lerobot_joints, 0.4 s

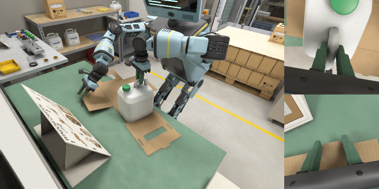R joints 127 7 -127 65 -119 46 85, 751 -95 853, 70 -7 -71, -7 -100 3, 39. L joints -27 145 67 102 -65 82 57, 497 170 1018, 2 0 -100, -5 -100 -1, 18. Torso joints 374. Base. Camera 929 746 1503, -48 -61 -63, -81 59 4
{"right_j1.pos": 127.3, "right_j2.pos": 7.5, "right_j3.pos": -126.7, "right_j4.pos": 65.1, "right_j5.pos": -118.5, "right_j6.pos": 46.2, "right_j7.pos": 84.8, "right_grip.pos": 35, "left_j1.pos": -27.4, "left_j2.pos": 144.9, "left_j3.pos": 67.2, "left_j4.pos": 102.3, "left_j5.pos": -65.3, "left_j6.pos": 82.3, "left_j7.pos": 57.5, "left_grip.pos": 17, "t1.pos": 374.0, "forward.pos": 0.0, "left.pos": 0.0, "turn_left.pos": 0.0}

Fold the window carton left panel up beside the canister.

{"right_j1.pos": 132.2, "right_j2.pos": 12.3, "right_j3.pos": -129.8, "right_j4.pos": 88.1, "right_j5.pos": -154.7, "right_j6.pos": 60.9, "right_j7.pos": 117.8, "right_grip.pos": 1, "left_j1.pos": -28.1, "left_j2.pos": 144.9, "left_j3.pos": 66.8, "left_j4.pos": 102.6, "left_j5.pos": -65.7, "left_j6.pos": 81.7, "left_j7.pos": 57.5, "left_grip.pos": 0, "t1.pos": 373.9, "forward.pos": 0.0, "left.pos": 0.0, "turn_left.pos": 0.0}
